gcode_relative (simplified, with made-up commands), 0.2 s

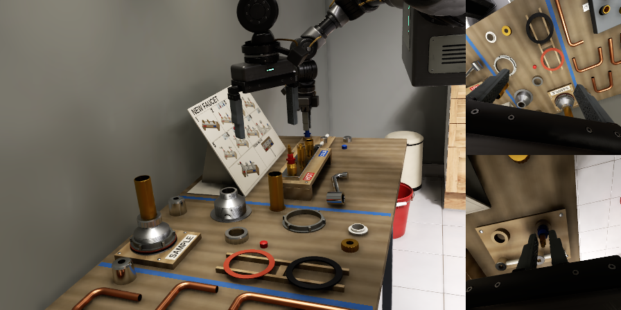R 444 -503 65, 1 0 -100, -10 -99 0, 20. L 400 330 316, 0 0 -100, 69 72 0, 110. Base. Camera 207 1145 553, 29 -90 -33, -96 -28 -10

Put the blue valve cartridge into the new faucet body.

T1 G91 G1 X0.0 Y0.0 Z0.0 A0.0 B0.0 C0.0 S0.0
